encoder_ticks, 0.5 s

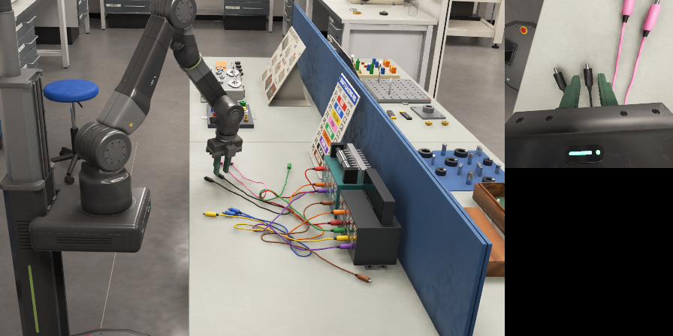R joints -45 43 99 17 37 -94, 382 290 890, -10 15 -98, 82 57 0, 27. Torso joints 507. Base. Camera 420 -1662 1786, 3 91 -41, 100 -2 3
1538,2537,3172,2245,2474,983,27,507,0,0,2048

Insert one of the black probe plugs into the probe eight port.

1539,2558,3171,2256,2457,968,27,507,0,0,2048
